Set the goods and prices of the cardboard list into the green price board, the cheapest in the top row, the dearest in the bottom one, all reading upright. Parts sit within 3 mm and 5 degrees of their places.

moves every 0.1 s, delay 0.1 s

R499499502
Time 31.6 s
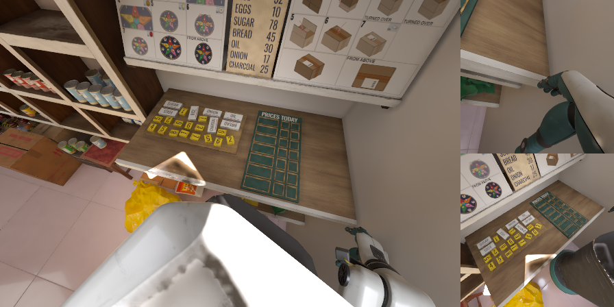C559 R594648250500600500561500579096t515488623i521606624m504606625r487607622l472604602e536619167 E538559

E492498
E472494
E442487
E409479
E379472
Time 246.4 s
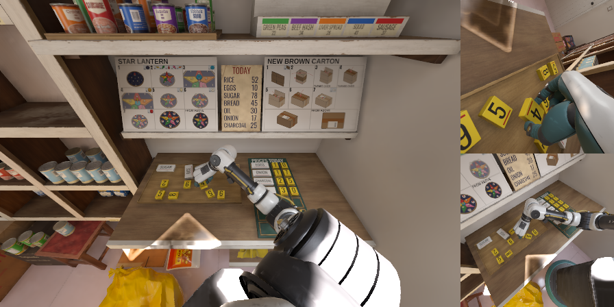C540 R465650370484594529410498457017t515524624i516569626m506545562r490543556l478542551e543621310 E455540

B502501417
B502501416
B501501417
B501501418
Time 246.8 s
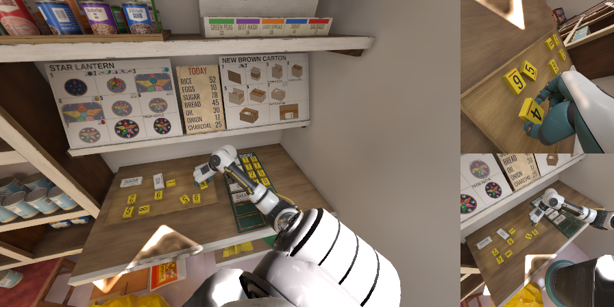C540 R465649370484594529410498457017t515524624i516569626m506545562r490543556l478542551e543621311 E455540

B501501421
B501500426
B501500432
B501501441
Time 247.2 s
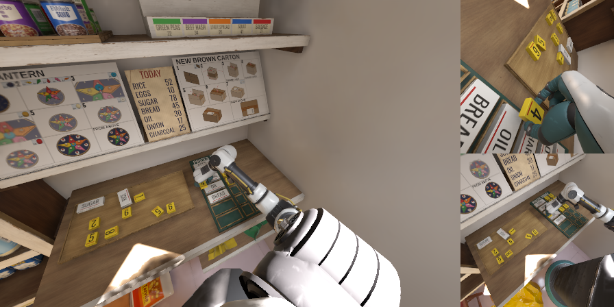C540 R465649371484594529410498457017t515524624i516569626m506545562r490543556l478542551e543621311 E455540

B501501449
B501501459
B501500469
B500500481
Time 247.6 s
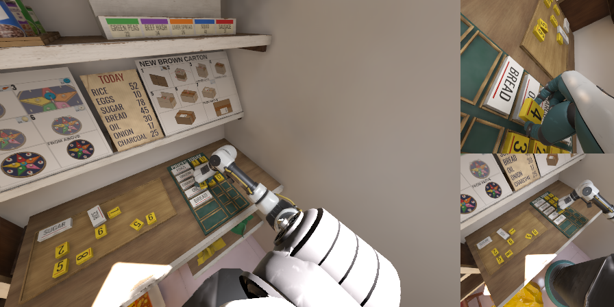C540 R465649370484594529410498457017t515524624i516569626m506545562r490543556l478542551e543621311 E455540

B500500492
hold
hold
R504499497500495500500
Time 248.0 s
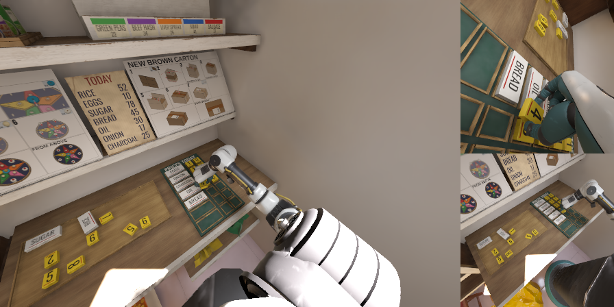C540 R465650371484594529410498457017t515524624i516569626m506545562r490543556l478542551e543621310 E455540

R511500496500490500500
R518501495500486500500
R520501495500484500500
R521503494500487499500
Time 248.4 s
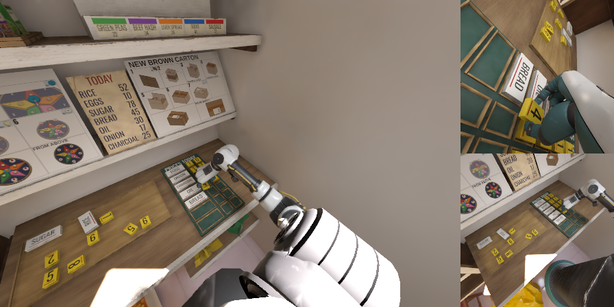C540 R469650370481594527415498448017t515524624i516569626m506545562r490543556l478542551e547618312 E455540

R519506493500492499500
R513509494
R505510497
R500510499
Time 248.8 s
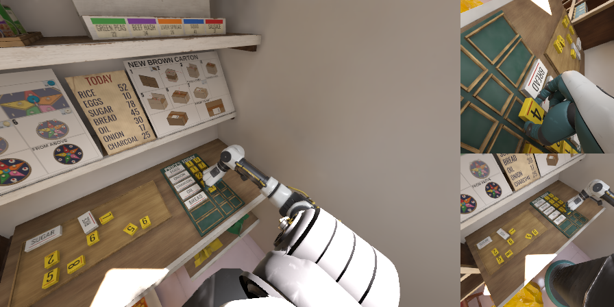C540 R476653367479595525422499437017t515524624i516569626m506545562r490543556l478542551e554615313 E455540

R499509499
R499507499
R499505499
R500503499
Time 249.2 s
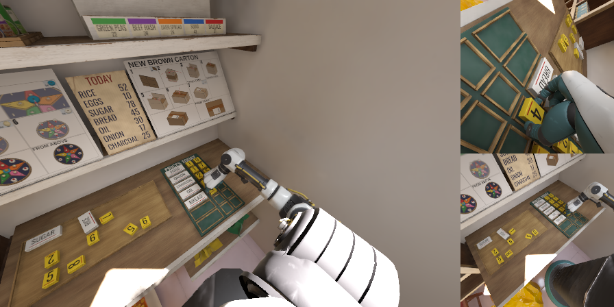C540 R476656367478595524422498437017t515524624i516569626m506545562r490543556l478542551e553616312 E455540

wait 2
R499500499t501506499i500495499
Rt501500500i501500500
Rt500498500i500502500
Rt500496500i500504500
hold
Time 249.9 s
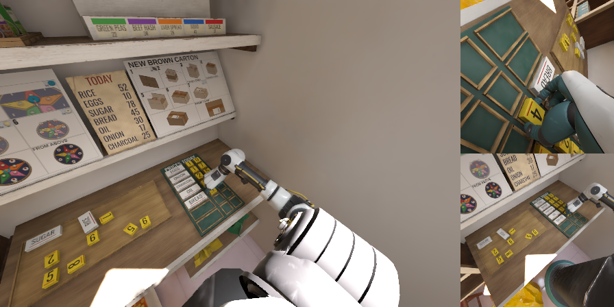C540 R476657367479595525422499437020t515523624i516569626m506545562r490543556l478542551e553616312 E455540

hold
hold
hold
R499497500t501498500
R499493499
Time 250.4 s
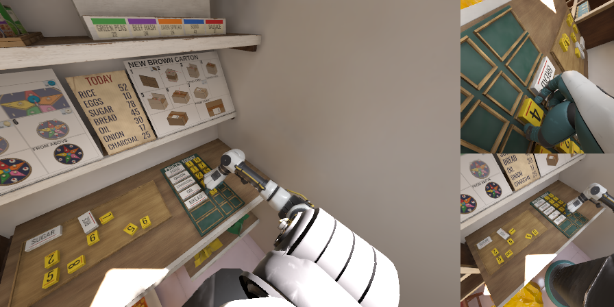C540 R476657367479595525422499438023t515520624i515573626m506545562r490543556l478542551e553616312 E455540

R500487499
R500483499t500501500i500501500m500499502r500499502l500499501
R494482501500502500500m500499506r500498504l500498504
R481484504499507500500m500500507r500499503l501497504
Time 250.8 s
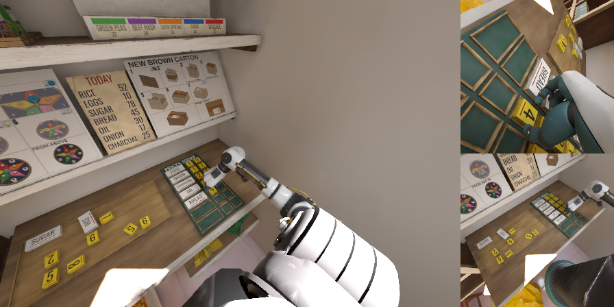C540 R476653367479595525422499438024t515519624i515573626m506544564r490542557l478541552e554615313 E455540

R468486508498512499500m500500506r500499506l501499505
R459489512497516498500m500500506l500500503
R455491513497518498500r500499505l500500503
R453493513497519498500r500500502
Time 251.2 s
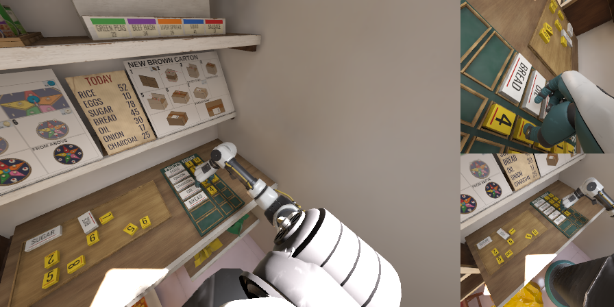C540 R464649371484596524413498451023t515520624i515574626m506544572r490541563l478540557e542619313 E455540

R454495513497520499500m500500501r500500502l500500502
R453496514497520499500
R454498514497520499500
R454500513497519499500
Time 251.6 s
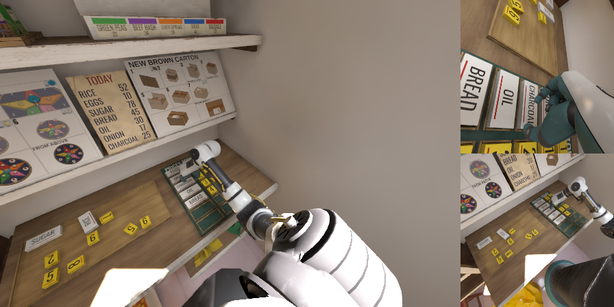C540 R447648377492597523403498475023t515520624i515574626m506544574r490540566l478539559e519622311 E455540

R454502513497519499500
R454503513497519500500
R459503512498517500500
R465503510499515500500
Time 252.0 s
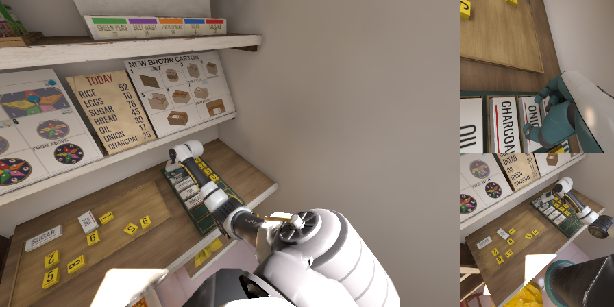C540 R430649382498598519400498500023t515520624i515574626m506544574r490540566l478539559e499617310 E455540

R476502507500510500500
R488500503500506500500
hold
hold
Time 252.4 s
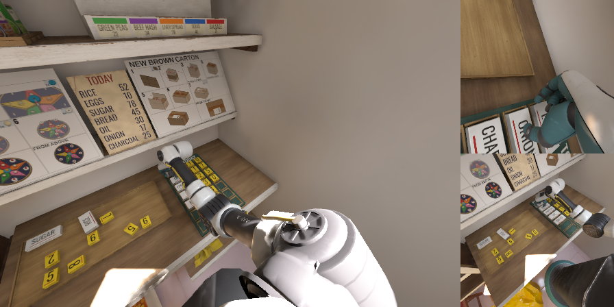C540 R422650385500598517401498512023t515520624i515574626m506544574r490540566l478539559e489612310 E455540

hold
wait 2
R501499499
hold
hold
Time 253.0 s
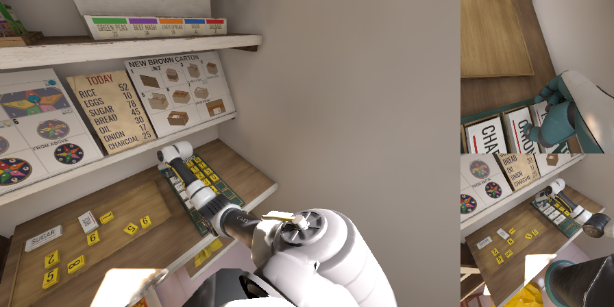C540 R422650385500598518401498512023t515520624i515574626m506544574r490540566l478539559e489612310 E455540

hold
R500498499
B499500506
B496501517
B493503530
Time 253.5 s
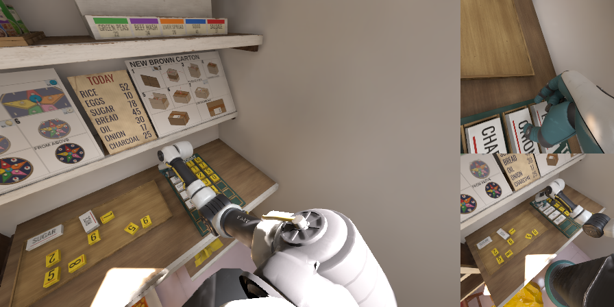C540 R423650385500598518401498512023t515520624i515574626m506544574r490540566l478539559e490612310 E455540

B491504542
B489504554
B487504564
B485505571
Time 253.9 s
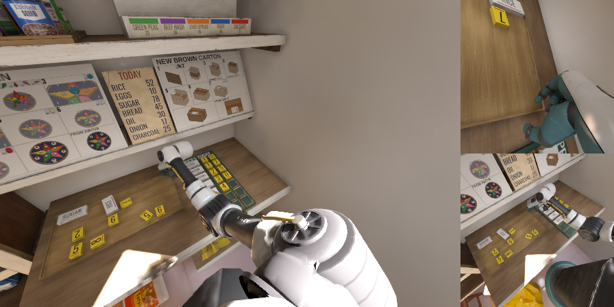C540 R423650385500598518401498512023t515520624i515574626m506544574r490540566l478539559e491612311 E455540

B484505576
B484505579
B483505581
B483506581
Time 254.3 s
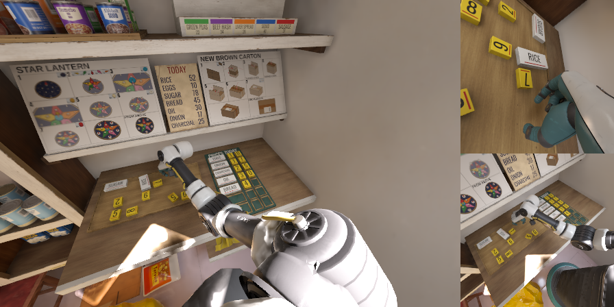C540 R423650385500598518401498512023t515520624i515574626m506544574r490540566l478539559e492612311 E455540

B484505577
B486505572
B487504565
B488504557
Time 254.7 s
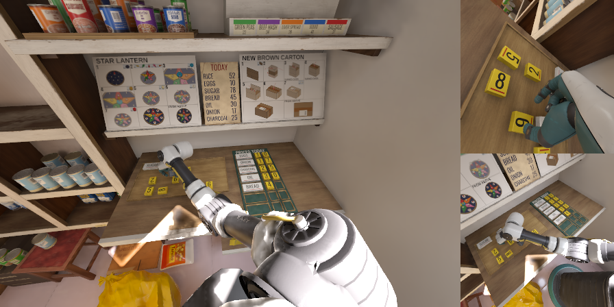C540 R423650385500598518401498512023t515520624i515574626m506544574r490540566l478539559e491612311 E455540

B490503546
B493503533
B496502521
hold
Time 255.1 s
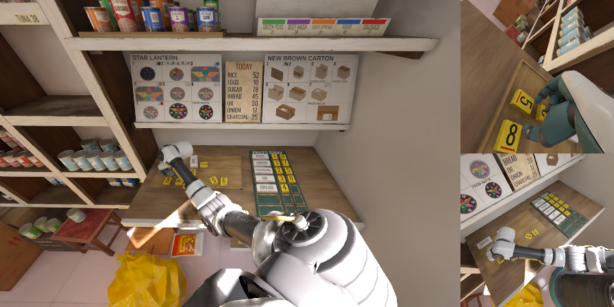C540 R422650385500598518401498512023t515520624i515574626m506544574r490540566l478539559e490612311 E455540

hold
hold
hold
hold
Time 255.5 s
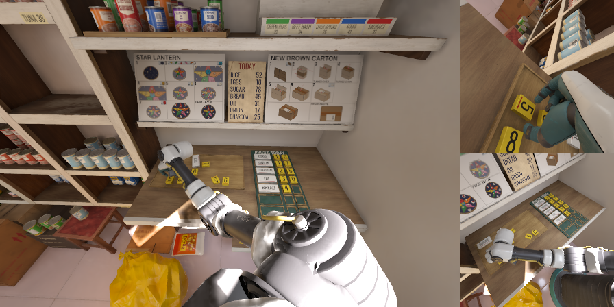C540 R423650385500598518401498512023t515520624i515574626m506544574r490540566l478539559e489612310 E455540

hold
hold
hold
hold
R499499499t500498501i500501500
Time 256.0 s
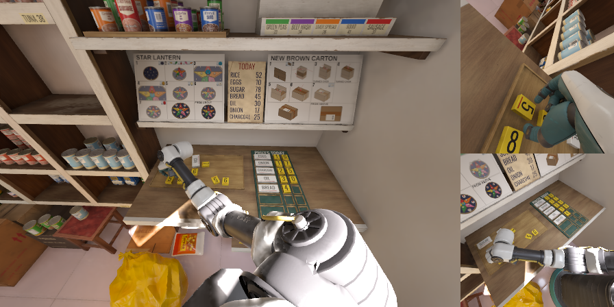C540 R422650385500598518401498512023t515520624i515574626m506544574r490540566l478539559e489612310 E455540

R492504499500499500500
R486508499500498500500
R487511499
R493511499
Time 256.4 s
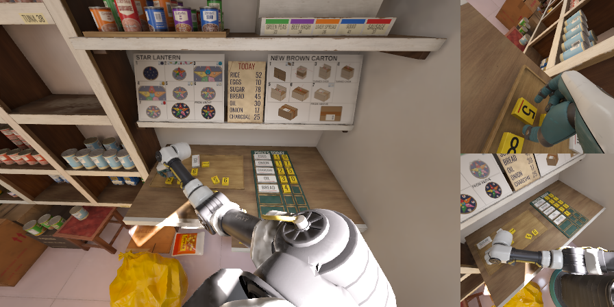C540 R419653385500598517401498510026t515518625i515575626m506544574r490540566l478539559e487610310 E455540

R499510499
R501508499
R501507498
R501506498
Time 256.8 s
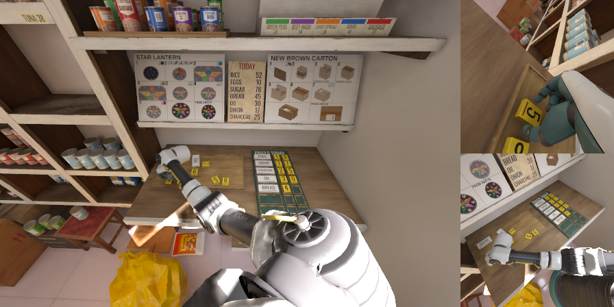C540 R418657385500598517401498510026t515518625i515575626m506544574r490540566l478539559e486609311 E455540

hold
hold
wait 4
R499498498
hold
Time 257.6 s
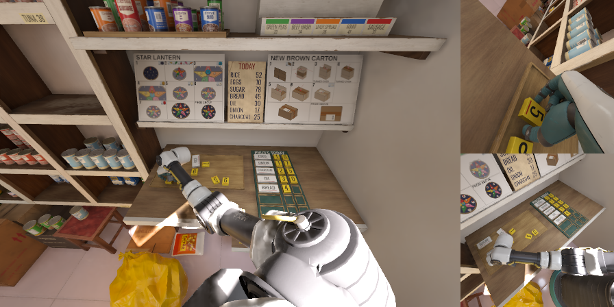C540 R419659385500598517401498510026t515518625i515575626m506544574r490540566l478539559e486609311 E455540

hold
Rt500507500i500495500
hold
Rt500507500i500495500
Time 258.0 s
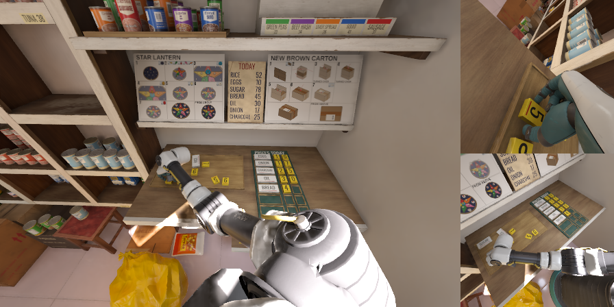C540 R418659385500598517401498510024t515520625i516574626m506544574r490540566l478539559e486609310 E455540

Rt500503499i500497499
Rt500507498i500493498m500500499r500500499l501500499
Rt501511497i501489497m500500497r500500497l501500497
R500495499t501512497i501489498
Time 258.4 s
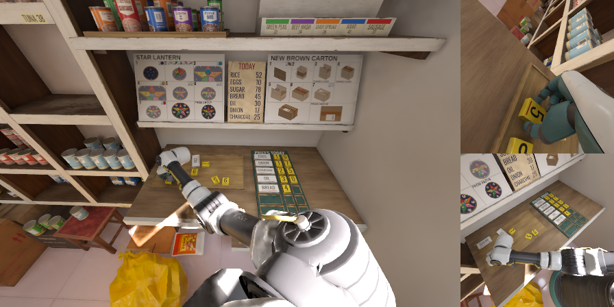C540 R418659385500598517401498510017t515524625i515570625m506544574r490540566l478539559e486609310 E455540

R501491498m500500497r500500497l501500497
R501486499i501489498m500500497r500500497
R501483499t500510498m500500497r500500497l500500498
R507481499500498500500m500500497r500500497l500500498
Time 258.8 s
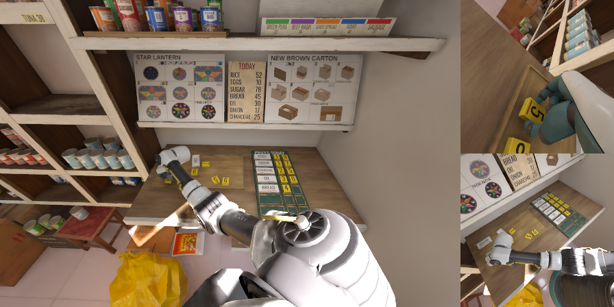C540 R418656385500598517401498510016t516526624i515570625m506544570r490540562l479540555e486609310 E455540

R519482498500494500500
R534486498500489500500m500500497r500501497l500501498
R546491498500485500500
R553494498500482500500m500500497l500501498
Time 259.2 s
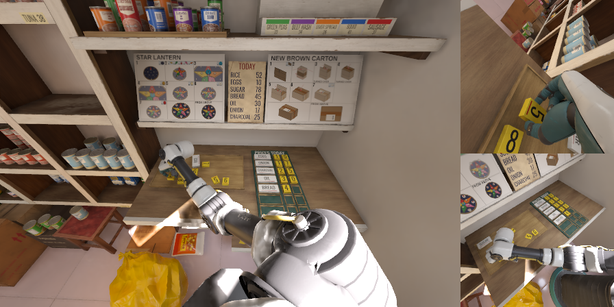C540 R425650385499598518400498504016t515525624i515569625m506544566r490540559l479540553e492612312 E455540

R556497498500481500500m500501498r499501499
R556498498500481500500
R555499498499482500500
R555499498499481500500m500500499r500501499l500501499
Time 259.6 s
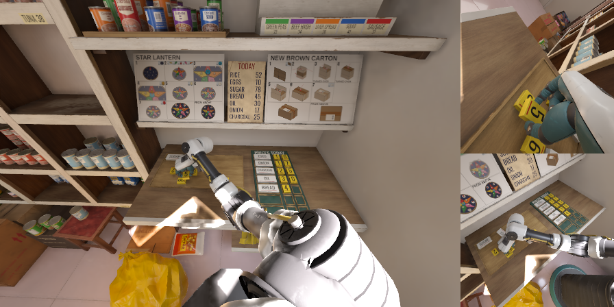C540 R445649385495598518402498480017t515525624i515569625m506545563r490542557l478541551e509616316 E455540

R556498498500481500500
R556498498500482500500
R555498498499482500500
R550498498499483500500
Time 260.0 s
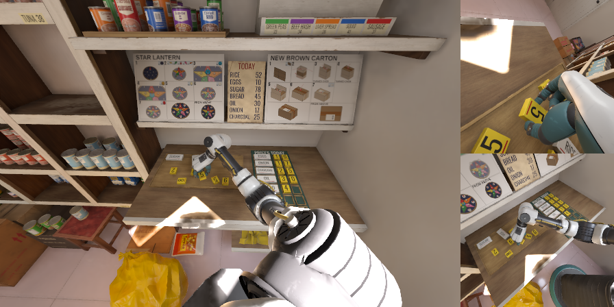C540 R466649384491598516410498457017t515525624i515569625m506545563r490542556l478542550e528614321 E455540

R542498499499486500500
R529498499500491500500
R514499498
hold
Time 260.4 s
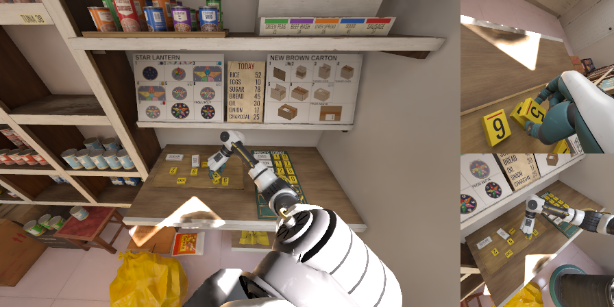C540 R482649384487598513419498441017t515525624i515569625m506545562r490542556l478542550e541609324 E455540

hold
hold
hold
R500498499500499500500
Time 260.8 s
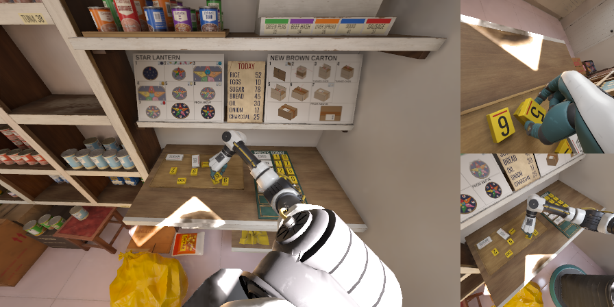C540 R483649384488598513420498440017t515525624i515569625m506545562r490542556l478542550e542609324 E455540

B500500497
R500498499 B501499488
B503499475
B505498462
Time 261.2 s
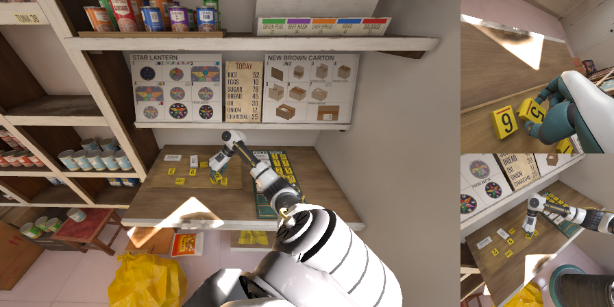C540 R483649384487598513421498439017t515525624i515569625m506545562r490542556l478542550e540609325 E455540

B506498450
B507497440
B508497430
B508496424
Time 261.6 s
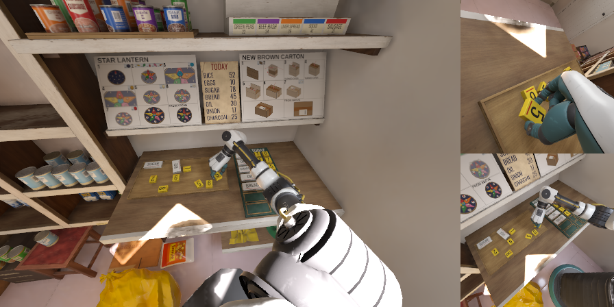C540 R483649384487598513421498439017t515525624i515569625m506545562r490542556l478542550e539608325 E455540

B509496420
B509496420
B509496420
B508496424
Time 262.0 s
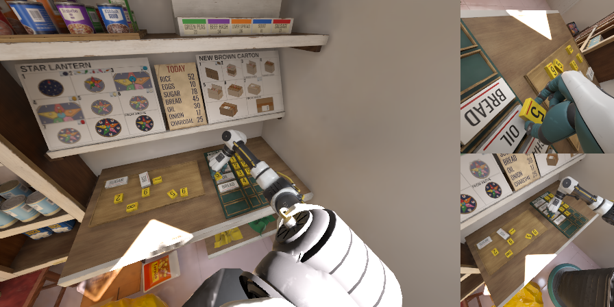C540 R483649384487598513421498439017t515525624i515569625m506545562r490542556l478542550e539608325 E455540

B508496430
B507497438
B506498448
B504498460
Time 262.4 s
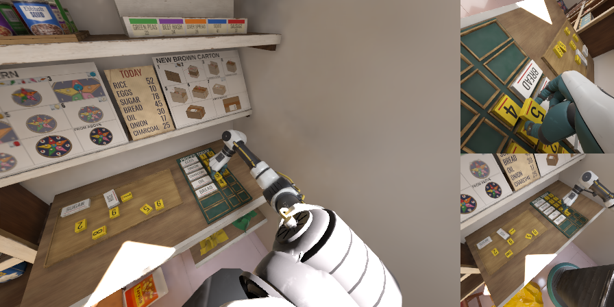C540 R483649384487598513421497439017t515525624i515569625m506545562r490542556l478542550e539608325 E455540

B503498473
B501499487
hold
hold
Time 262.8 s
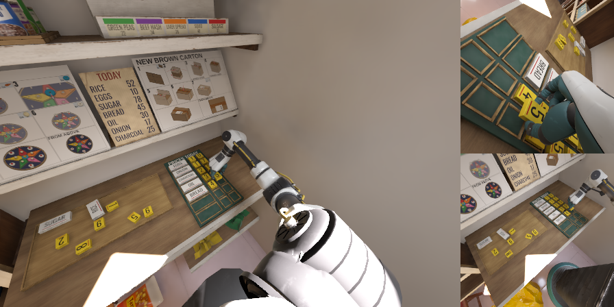C540 R483649384487598513421497439017t515525624i515569625m506545562r490542556l478542550e541608324 E455540

hold
hold
hold
R509503500500501500500
R516508500500502499500
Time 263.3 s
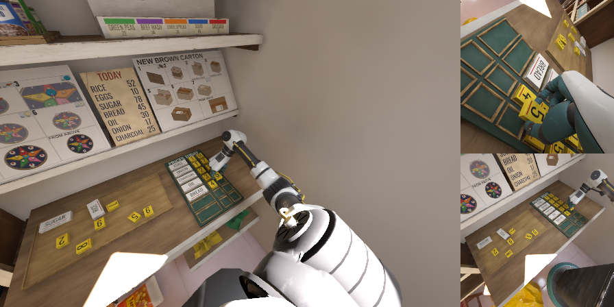C540 R483649384487598513421498439017t515525624i515569625m506545562r490542556l478542550e541609325 E455540

R516512500
R507512499
R501510498
R499509498
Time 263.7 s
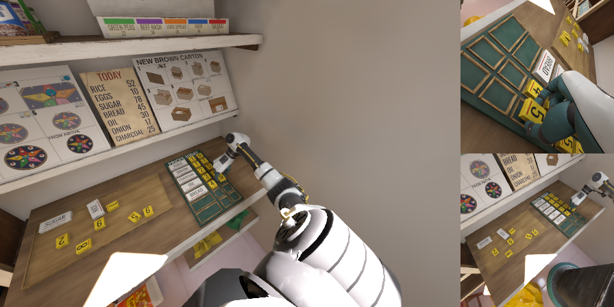C540 R487654384488598513419498441017t515525624i515569625m506545562r490542556l478542550e544608324 E455540

R499507499
R499505499
hold
hold
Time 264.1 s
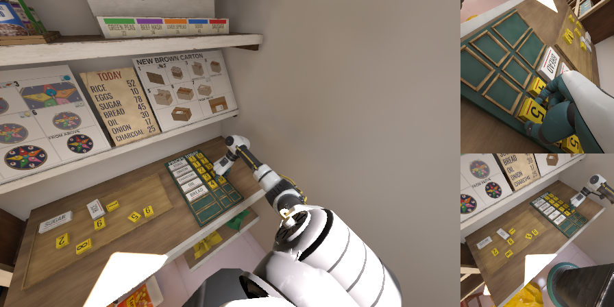C540 R487657384488599513420498441017t515525624i515569625m506545562r490542556l478542550e543610323 E455540

Rt499508498i501491498
R500500499t500503500i501497500
Rt500499500i500501500
Rt501497500i500503500
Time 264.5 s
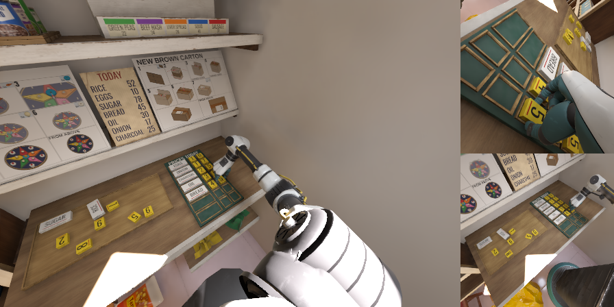C540 R487657384488598513420498441017t514525624i515569625m506545562r490542556l478542550e543610323 E455540

Rt501497500i500504500
hold
hold
Rt500499500i500501500
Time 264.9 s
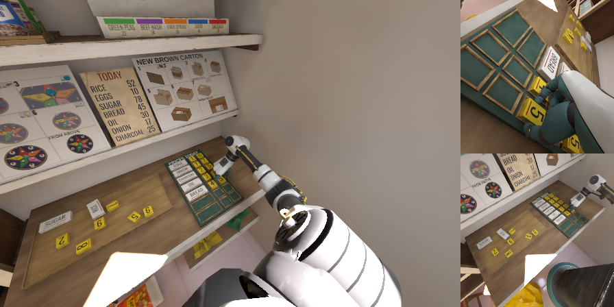C540 R487658384488598513419498441023t515521624i515573625m506545562r490542556l478542550e543610323 E455540

Ri500501500
R500494498
R500489498
R500484499m500500501r500500501l500500501
R497482499501500501500m500499506r500500503l500498503
R485481498502502502500m500498507r500499503l501497504
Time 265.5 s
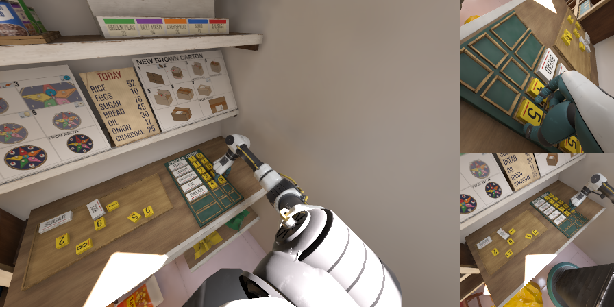C540 R487655384489599513419498441024t515521624i515574625m506545563r490542556l478542551e544609323 E455540

R470482497504505503500m500499507r500498507l500499504
R455486497505507504500m500500506l501500503
R445490497507509504500r500500504l500500502
R440493497508510505500r500500502l500500502
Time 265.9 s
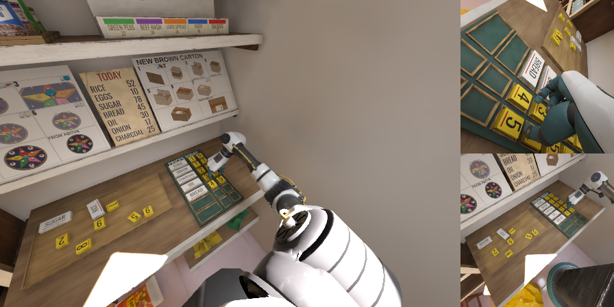C540 R478649384486597518417498445023t515521624i515574625m506543572r490540563l478540556e541610323 E455540

R439495496508510505500i500499500r500500502l500500502
R440498497508509504500
R440501496509509504500m500500501l501500502
R441503496509510504500
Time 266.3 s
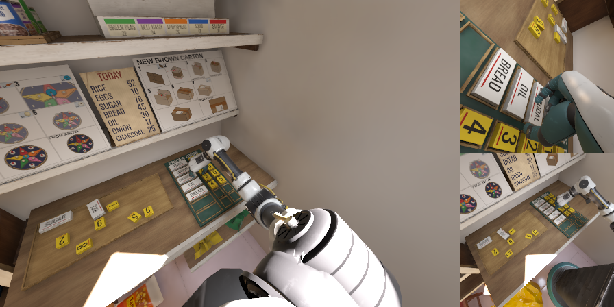C540 R455647384483594529410498456023t515521624i515574625m506543573r490540566l478540558e524617317 E455540

R443504496509510504500
R449504497508508503500l500499501
R459504497507506502500
R476503498504504501500
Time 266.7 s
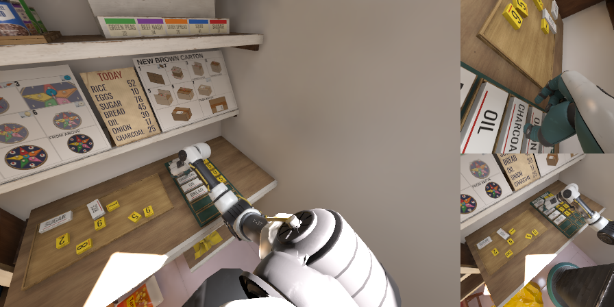C540 R434649384483590541406498467023t515521624i515573625m507543574r490540566l479539559e505620309 E455540

hold
hold
hold
hold
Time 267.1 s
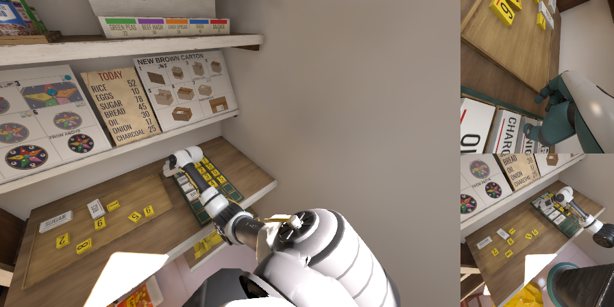C540 R428650384484588544405498470023t515521624i515573625m507543574r490540566l479539560e500620307 E455540

B500500503
B501499513
B503498528
B505497543
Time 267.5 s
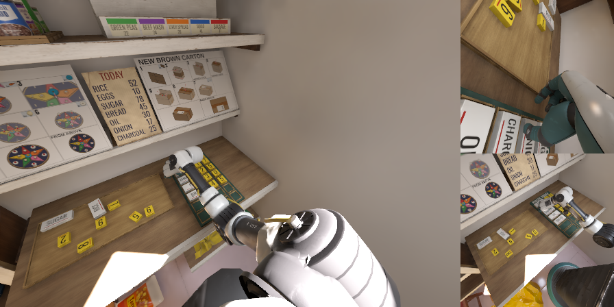C540 R427650384484588544405498470023t515521624i515573625m507543574r490540566l479539560e500620307 E455540

B506496555
B507496566
B507496573
B508495577
